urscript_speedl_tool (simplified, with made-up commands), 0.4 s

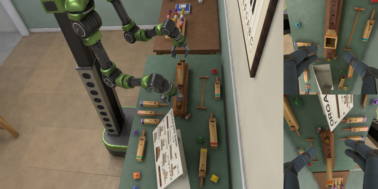R 17 1134 904, 3 97 25, -99 0 12, 59, tips 0 -39 145, 12 37 146, -12 37 146. L 100 1091 1240, -2 100 0, 99 2 -16, 53, tips 0 36 146, 12 -35 146, -12 -35 146. Base. Camera 1481, -11 76 64, 99 14 0

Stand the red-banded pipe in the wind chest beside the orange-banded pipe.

right: speedl(in_tool([-0.001, 0.006, -0.003, 0.00, 0.00, 0.00]), a=5)
right: rq_move(136)
right: set_thumb([0.000, 0.000, 0.000])
right: set_index([0.000, 0.000, 0.000])
right: set_middle([0.000, 0.000, 0.000])
left: speedl(in_tool([0.000, -0.007, -0.003, -0.01, 0.00, 0.00]), a=5)
left: rq_move(146)
left: set_thumb([0.000, 0.000, 0.000])
left: set_index([0.000, 0.000, 0.000])
left: set_middle([0.000, 0.000, 0.000])
set_base([0.041, 0.000, 0.000])
